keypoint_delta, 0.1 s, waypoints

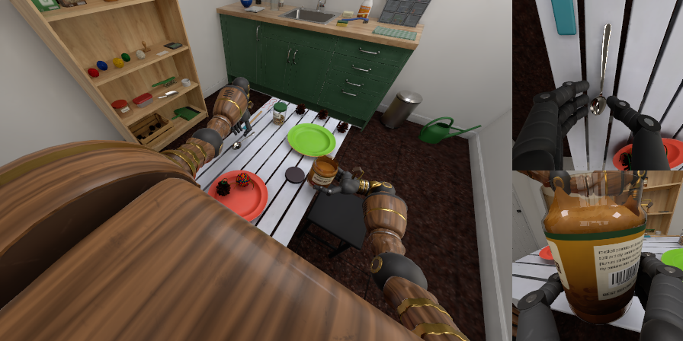R 259 585 396, -94 7 32, 32 0 95, 83, tips 0 -50 145, 23 52 147, 0 51 147, -23 51 147. L -77 605 700, -5 100 -7, 80 0 -60, 26, tips 0 23 145, 23 -21 146, 0 -21 147, -23 -21 146. Camera 673, 0 80 59, 100 0 0

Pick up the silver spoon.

R501499500504500515495500487t500534495i500480500m500481500r500481499 L501500499500501498493500504t500501500i500500500m500500500r500500500
